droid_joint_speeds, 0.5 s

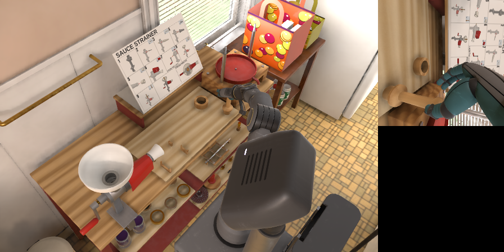R joints 69 46 16 81 -122 -25 38, 450 -463 157, 21 -56 -80, 94 35 0, 42, tips 12 12 104, 18 66 105, 4 67 106. Torso joints 554. Base. Camera -102 424 1220, 42 -47 -78, -74 -67 1

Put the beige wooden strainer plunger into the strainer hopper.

[-0.07, 0.31, -0.08, -0.35, -0.02, -0.06, 0.01, 0.48, 0.000, 0.000, 0.000, 0.000, 0.000, 0.000, 0.000, 0.000, 0.000, 0.000, 0.000, 0.000, 0.000]
